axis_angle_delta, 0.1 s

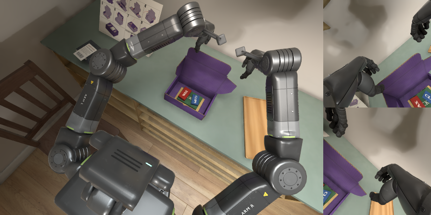R 692 -152 1093, 6 1 -100, 98 17 6, 43, tips 15 17 124, 21 76 125, 3 76 125, -12 76 122, -27 78 110. L 689 53 1118, 13 -1 -99, -98 12 -14, 43, tips 15 -18 124, 21 -75 125, 4 -76 126, -12 -76 121, -27 -78 109. Base. Camera 158 -49 1602, 37 17 -91, 53 -85 5

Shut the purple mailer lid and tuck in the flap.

right position: 0.2 -1.7 -4.1; rotation: -0.14 0.85 0.50 3.0; gripper: 4.3; thumb: 0.0 0.0 0.0; index: 0.0 0.0 0.0; middle: 0.0 0.0 0.0; ring: 0.0 0.0 0.0; little: 0.0 0.0 0.0
left position: 0.2 0.0 -0.2; rotation: -0.58 0.75 0.31 0.1; gripper: 4.3; thumb: 0.0 0.0 0.0; index: 0.1 0.0 0.0; middle: 0.0 0.0 0.0; ring: 0.0 0.0 0.0; little: 0.0 0.0 0.0
base: 0.0 0.0 0.0
